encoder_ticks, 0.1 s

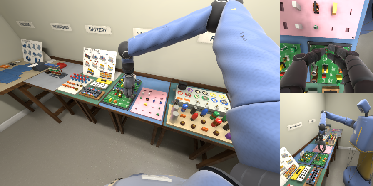R joints 112 20 -115 110 -68 14 25, 689 -9 893, 0 0 -100, -89 45 0, 5, tips 0 -14 177, 15 13 178, -15 13 178. Torso joints 604. Base. Head -7 43. Camera 139 -14 1424, 72 -9 -68, -12 -99 0
3327,2276,745,3302,1278,2209,2336,5,0,-14,177,15,13,178,-15,13,178,604,0,0,2048,1967,2537

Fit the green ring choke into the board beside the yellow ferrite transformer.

3313,2229,756,3277,1284,2206,2362,0,0,-11,175,15,10,177,-15,10,177,602,0,0,2048,1968,2537
